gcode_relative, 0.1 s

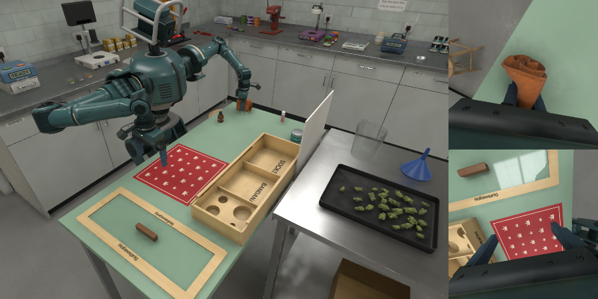R 337 -356 173, 0 0 -100, -100 -1 0, 110. L 249 419 15, -1 0 -100, 41 -91 -1, 20. Base. Camera 982 -828 763, -46 66 -59, 82 57 0

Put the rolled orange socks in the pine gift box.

T2 G91 G1 X-0.5 Y0.8 Z2.1 A0.0 B0.0 C0.0 S10.8
